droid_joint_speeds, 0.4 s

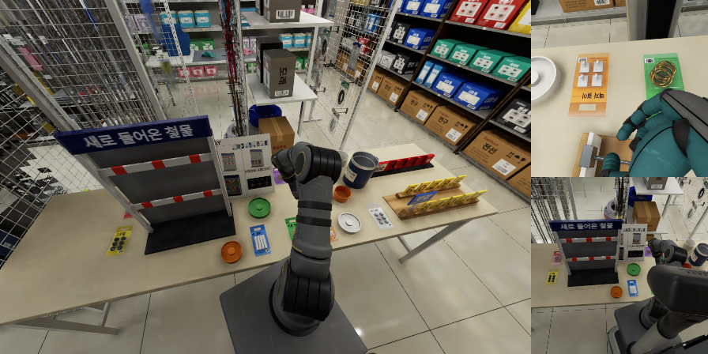R joints 40 47 20 91 -44 71 -120, 384 -281 104, -2 -75 -66, -68 50 -54, 9, tips 14 24 90, 15 55 92, 5 37 63. Torso joints 572. Base. Camera 11 121 764, 61 -32 -73, -46 -89 0

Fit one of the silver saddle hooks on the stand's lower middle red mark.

[-0.13, 0.15, -0.07, 0.03, -0.24, -0.07, -0.05, 0.89, 0.000, 0.000, 0.000, 0.000, 0.000, 0.000, 0.000, 0.000, 0.000, 0.000, 0.000, 0.000, 0.000]
